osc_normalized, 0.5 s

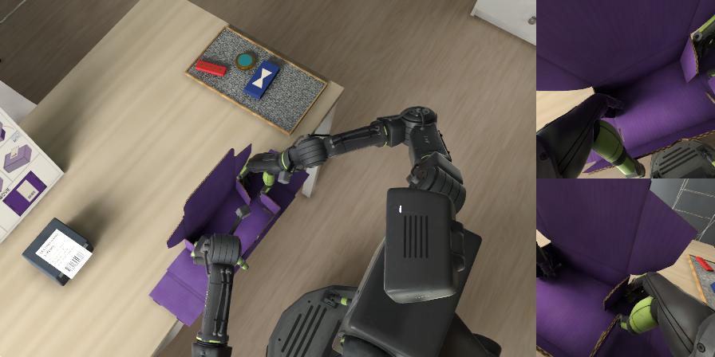R 445 -174 815, 3 42 -91, 100 -7 0, 33, tips 13 27 125, 20 79 126, 4 72 127, -12 76 123, -28 76 110. L 421 24 818, -35 -13 -93, -94 5 35, 96, tips 13 16 120, 21 -104 125, 6 -105 124, -17 -107 120, -28 -101 104. Base. Camera 159 422 2306, 16 -39 -91, -89 -46 4

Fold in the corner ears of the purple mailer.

[0.003, 0.232, 0.000, 0.000, 0.000, 0.000, -0.69, 0.000, -0.015, -0.004, -0.003, 0.007, -0.002, -0.001, 0.044, -0.002, 0.000, 0.027, -0.003, 0.003, 0.037, -0.010, 0.001, 0.001, 0.000, 0.000, 0.000, 0.000, -1.00, 0.000, 0.000, 0.000, 0.000, 0.000, 0.000, 0.000, 0.000, 0.000, 0.000, 0.000, 0.000, 0.000, 0.000, 0.000, 0.000, -0.001, -0.001]
